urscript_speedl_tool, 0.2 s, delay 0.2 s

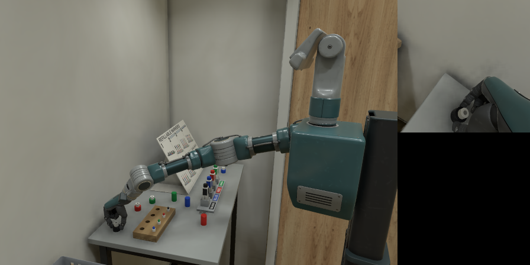R -301 598 892, 0 100 0, -97 0 24, 13, tips 15 25 124, 15 64 126, 6 43 74, -10 40 66, -21 40 59. Base. Camera 617, 0 26 97, 100 -1 0

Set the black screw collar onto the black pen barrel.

speedl(in_tool([0.000, 0.000, 0.000, 0.00, 0.00, 0.00]), a=5)
rq_move(255)
set_thumb([0.005, 0.057, -0.016])
set_index([0.007, -0.048, -0.016])
set_middle([0.000, 0.000, -0.016])
set_ring([0.001, 0.001, -0.014])
set_little([-0.001, 0.000, -0.015])
set_base([0.000, 0.000, 0.00])
